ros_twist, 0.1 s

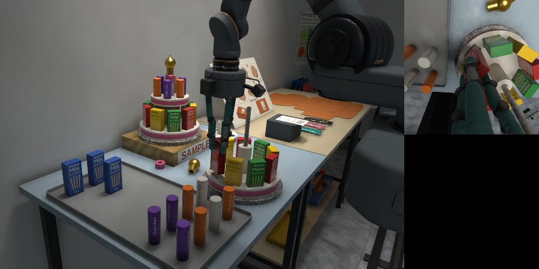R 501 -94 135, 0 1 -100, 78 -63 0, 27. Base. Camera 103 573 447, 53 -77 -34, -82 -58 4

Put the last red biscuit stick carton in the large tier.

twist: {linear: {x: 0.000, y: 0.000, z: 0.000}, angular: {x: 0.00, y: 0.00, z: 0.00}}
gripper: {position: 0.022}
cmd_vel: {linear: {x: 0.000, y: 0.000}, angular: {z: 0.00}}
